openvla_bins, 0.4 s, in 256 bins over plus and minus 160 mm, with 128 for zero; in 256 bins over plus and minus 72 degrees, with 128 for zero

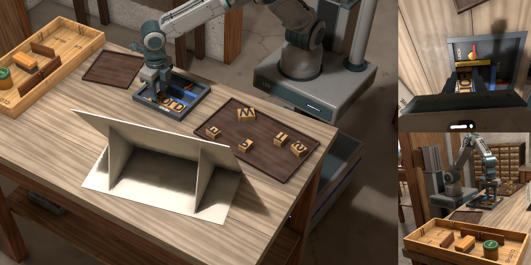R -130 -127 1782, 2 70 71, 56 -60 58, 37. Camera 1224, -2 -70 -71

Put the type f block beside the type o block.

129 133 132 128 128 128 62
